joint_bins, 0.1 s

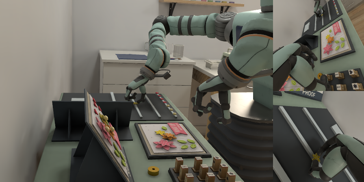R joints 82 63 -91 123 53 -69 103, 479 -138 810, 0 0 -100, 97 26 0, 6, tips 15 25 90, 15 51 91, 5 37 60. L joints 62 114 -67 119 150 -50 -47, 398 360 935, 0 0 -100, -47 88 0, 25, tips 13 -13 91, 13 -65 92, 6 -36 63. Torso joints 195. Base. Camera 658 920 1152, -17 -95 -26, -99 16 5

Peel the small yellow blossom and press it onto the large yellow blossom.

128 128 128 128 128 128 128 0 128 128 128 128 128 128 128 128 128 128 128 128 128 128 128 128 81 128 128 128 128 128 128 128 128 128 128 128 128 128
